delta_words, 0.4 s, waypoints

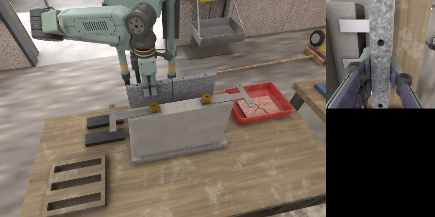R -66 477 515, 0 100 0, -19 0 98, 20. Base. Camera 711, -3 75 66, 100 4 0

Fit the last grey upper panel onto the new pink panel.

R left 1 down 2 away 1 tipaway 0 open 19 B500500500
